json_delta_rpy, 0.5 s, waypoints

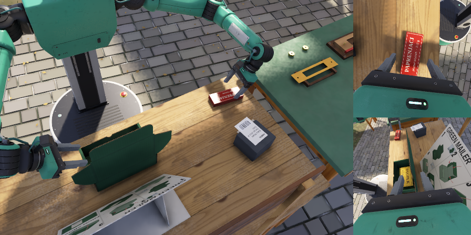R 703 -155 1089, -6 78 -62, 100 7 -1, 46. L 512 542 846, -3 -48 -88, -100 8 -1, 88. Camera 1195 -130 1935, -49 29 -83, 44 90 5

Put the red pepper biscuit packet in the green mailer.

{"right": {"position": {"x": 0.0, "y": 0.0, "z": -0.2}, "rotation": {"roll": -0.1, "pitch": 0.0, "yaw": 0.0}}, "left": {"position": {"x": -0.4, "y": 3.7, "z": -43.4}, "rotation": {"roll": 0.1, "pitch": -0.2, "yaw": -0.1}, "grip": 0.69}}
